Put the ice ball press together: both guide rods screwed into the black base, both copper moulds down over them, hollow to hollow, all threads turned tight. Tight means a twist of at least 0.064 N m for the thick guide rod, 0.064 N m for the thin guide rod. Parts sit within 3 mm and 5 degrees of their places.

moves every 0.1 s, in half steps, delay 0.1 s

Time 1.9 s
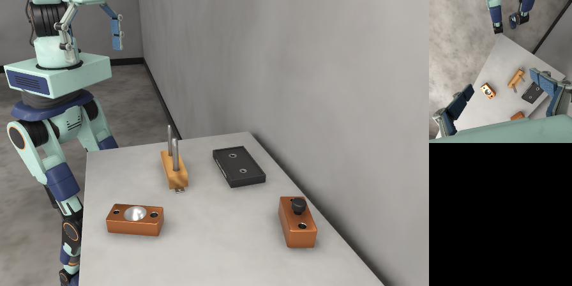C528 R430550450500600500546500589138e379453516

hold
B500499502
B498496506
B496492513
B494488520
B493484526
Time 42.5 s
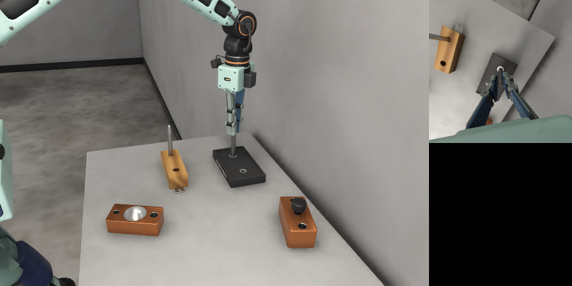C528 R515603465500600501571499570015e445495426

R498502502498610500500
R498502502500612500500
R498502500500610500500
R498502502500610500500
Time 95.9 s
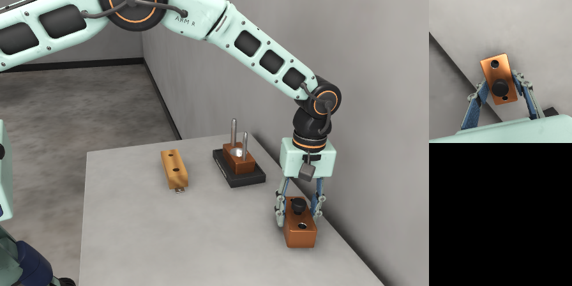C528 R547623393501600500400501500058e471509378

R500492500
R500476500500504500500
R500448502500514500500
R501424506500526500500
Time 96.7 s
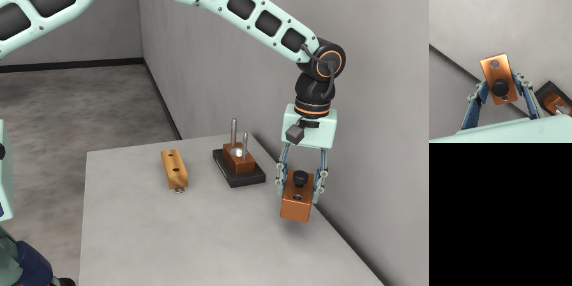C528 R545603396500600500409500542058e465498382

R483442536500564500500
R480446541500564500500
R478452543500564500500
R479452547500564500500
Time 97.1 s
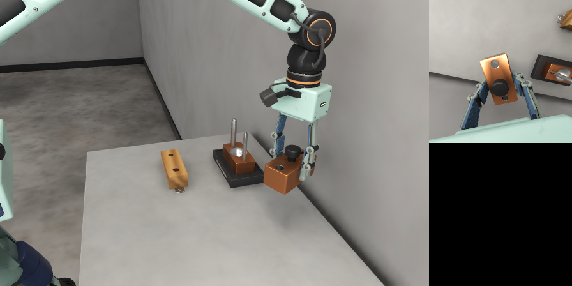C528 R541593405501600500439500580058e460491389

R476456550500564500500
R476462550500564500500
R474466552500564500500
R474468552500564500500
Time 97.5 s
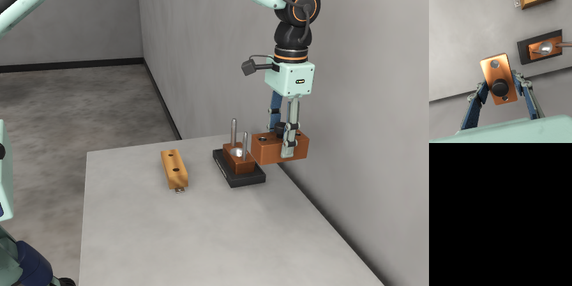C528 R536585416500600500484500599058e455486397

R473470555500564500500
R473472557500564500500
R473478557500564500500
R473480557500564500500
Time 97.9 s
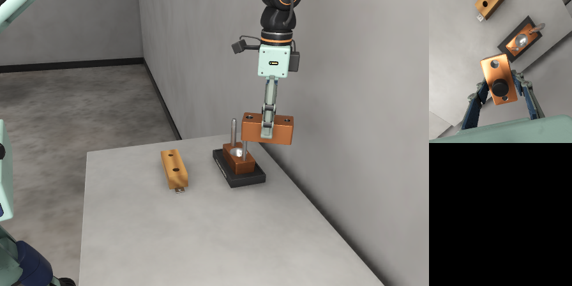C528 R530580428500600500532500595058e449484405

R473482557500564500500
R474484559500562500500
R472488561502564500500
R472494559502564500500
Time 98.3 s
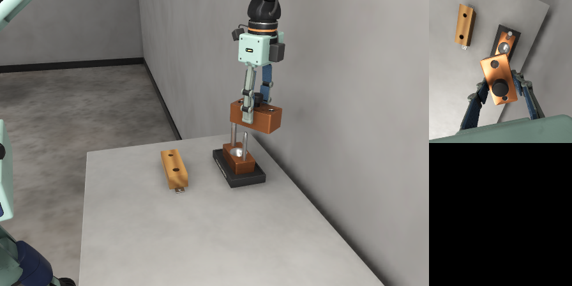C528 R524578441500600500572500569058e445483413

R472500559500564500500
R473508555500558500500
R479516545500544500500
R485522528500528500500
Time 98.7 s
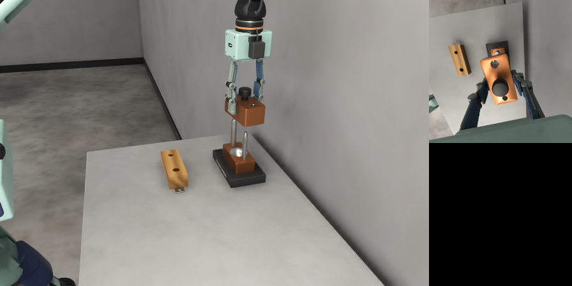C528 R519581453500600500594500534058e441485420

R494518511
R498510502
R500500500502500500500
R500496498
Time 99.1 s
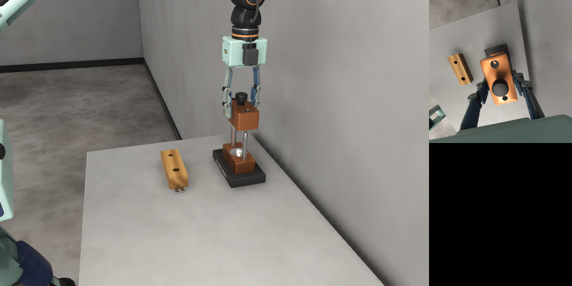C528 R518585455500600501596500529058e441487422

hold
hold
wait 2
R498500498500502500500
R498506498
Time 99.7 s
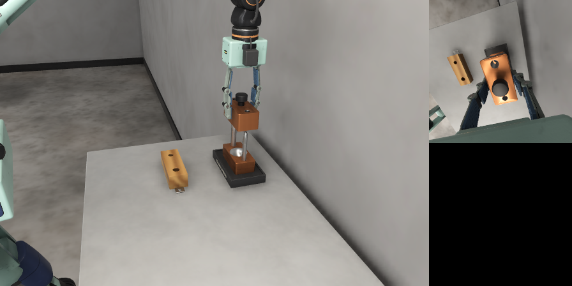C528 R518585454500600501596499528058e441486422

R498512498498500500500
R500514498
R500516500
R498514500
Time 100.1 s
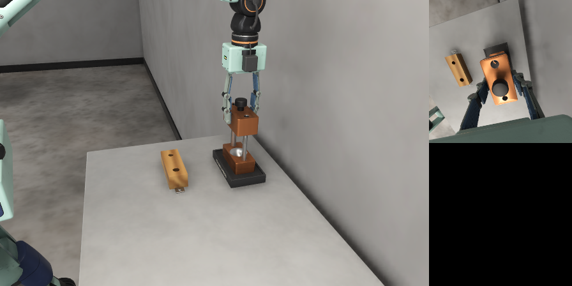C528 R518589454500600500596500528058e442488423

R498522498
R500530498
R500544498
R500550500
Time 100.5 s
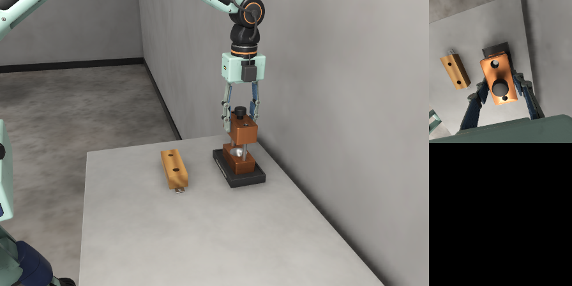C528 R518597454500600500596500528058e444491424

R498546500
R500536500
R498526500
R498516500
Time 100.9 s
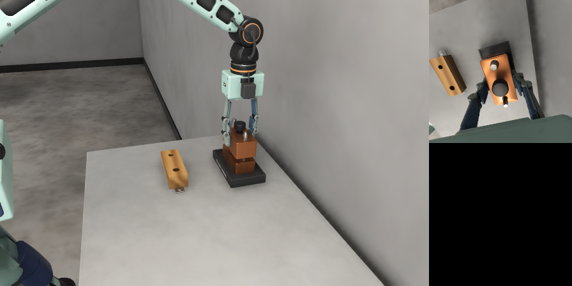C528 R518607454500600500596500528058e446495425

R498508500
R500502498
R500500498
R500498500
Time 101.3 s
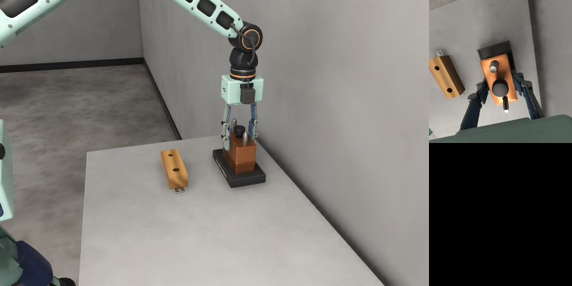C528 R518608454500600500596500528058e446496426

hold
hold
R500502500500500500516
hold
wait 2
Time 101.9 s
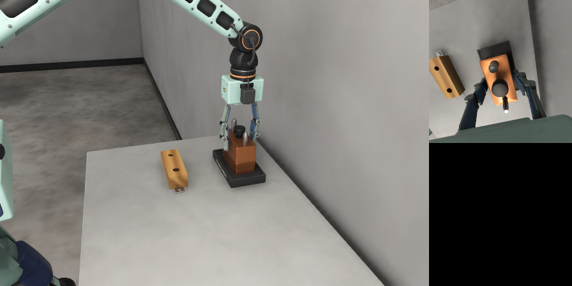C528 R518608454500600500596500528074e446496426

hold
hold
R498496500500500500506
R500486500
R500466500
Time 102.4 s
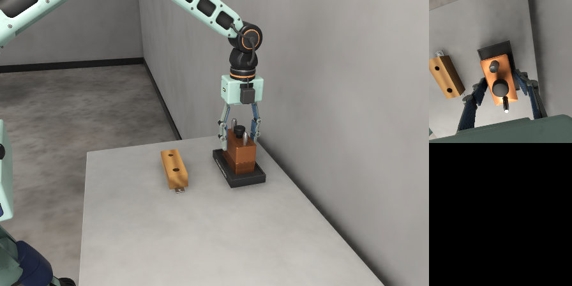C528 R518607454500600500596500528080e446496425

R500444500
R500424500
R500408500
R500406500
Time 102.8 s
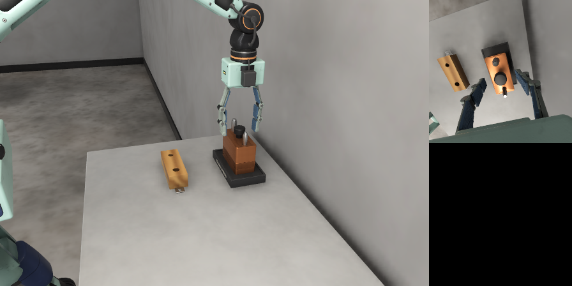C528 R518592454500600501596500528080e442489423

R500414500
R500436500
R500460500
R500478500
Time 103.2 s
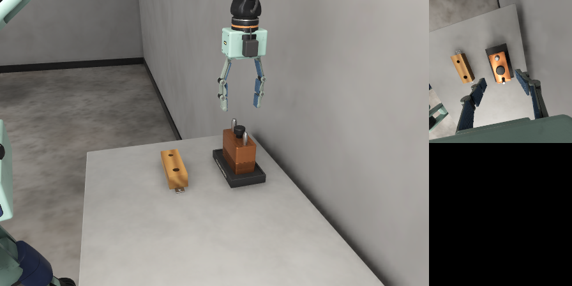C528 R518577454500600501596500528080e440484421

hold
hold
hold
R500500500
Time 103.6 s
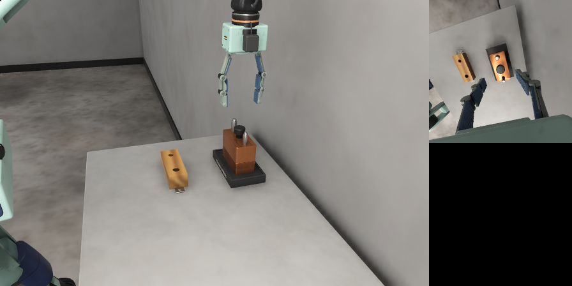C528 R518576454500600500596500528080e440484420

hold
hold
hold
hold
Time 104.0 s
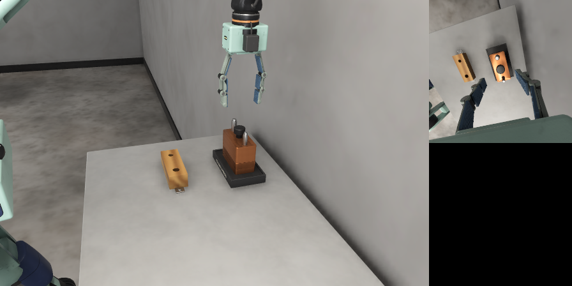C528 R518576454500600500596500528080e440484420

hold
hold
hold
hold
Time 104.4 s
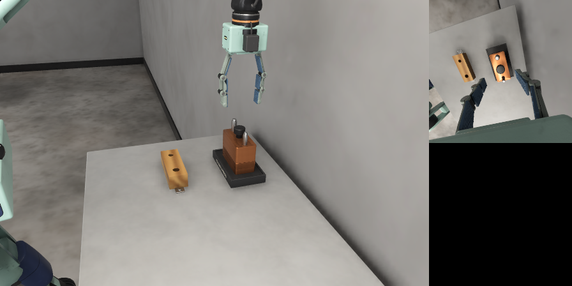C528 R518576454500600500596500528080e440484420

done
